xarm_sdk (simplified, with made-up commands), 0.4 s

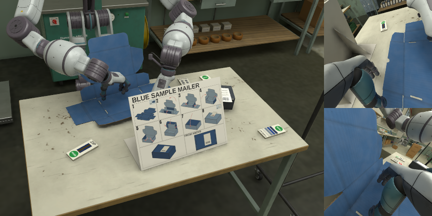R 636 -42 50, -20 -3 -98, -32 95 4, 84, tips 21 6 153, 30 110 155, 5 110 154. L 791 141 58, -23 20 -95, -72 62 31, 74, tips 21 -11 153, 30 -105 155, 6 -106 155. Base. Camera 1907 -371 1019, -71 33 -62, 37 93 8
right.set_servo_cartesian([636.4, -42.1, 49.8, 177.9, -11.4, -160.7])
right.set_gripper_position(597)
right.move_thumb(21.2, 6.0, 153.3)
right.move_index(30.1, 109.9, 154.5)
right.move_middle(5.5, 110.0, 154.3)
left.set_servo_cartesian([790.6, 141.1, 58.1, 162.0, 0.0, -130.8])
left.set_gripper_position(529)
left.move_thumb(21.3, -10.9, 153.4)
left.move_index(29.9, -105.1, 154.8)
left.move_middle(5.6, -105.5, 154.7)
base.move(0.0, 0.0, 0.0)

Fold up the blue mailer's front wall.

right.set_servo_cartesian([634.3, -42.2, 11.0, 177.8, -11.6, -160.1])
right.set_gripper_position(598)
right.move_thumb(21.2, 5.7, 153.3)
right.move_index(30.0, 109.7, 154.4)
right.move_middle(5.6, 109.9, 154.3)
left.set_servo_cartesian([768.4, 133.9, 32.3, 161.9, -0.1, -130.8])
left.set_gripper_position(477)
left.move_thumb(21.6, -15.7, 153.3)
left.move_index(29.9, -102.6, 154.8)
left.move_middle(5.7, -103.1, 154.5)
base.move(0.0, 0.1, 0.0)
